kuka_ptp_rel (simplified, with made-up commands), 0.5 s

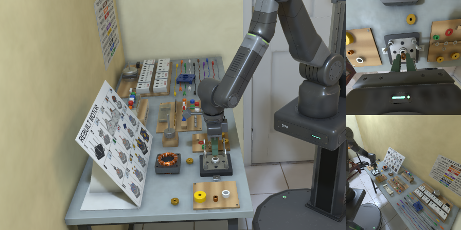R joints 9 44 94 0 42 38, 513 -135 70, 0 0 -100, -72 -69 0, 14. Torso joints 492. Base. Camera 1355 616 826, -58 -66 -47, -71 70 -9

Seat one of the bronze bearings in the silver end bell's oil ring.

PTP_REL {A1 0.06, A2 0.59, A3 0.06, A4 0.00, A5 -0.64, A6 -0.06}
GRIP(7.7)
